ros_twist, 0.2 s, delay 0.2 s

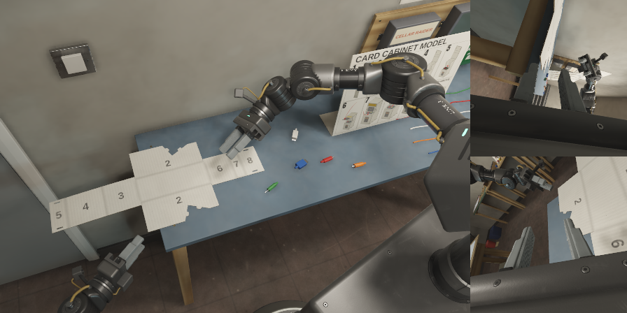R 561 -21 147, -16 90 -40, 80 -12 -59, 44. L 512 288 24, 43 -89 -15, 7 -14 99, 30. Camera 111 332 979, 43 -36 -83, -58 -82 6

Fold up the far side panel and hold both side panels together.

right_twist: {linear: {x: 0.000, y: 0.000, z: 0.000}, angular: {x: 0.00, y: 0.00, z: 0.00}}
right_gripper: {position: 0.044}
left_twist: {linear: {x: -0.002, y: 0.003, z: -0.006}, angular: {x: -0.01, y: -0.02, z: -0.01}}
left_gripper: {position: 0.030}
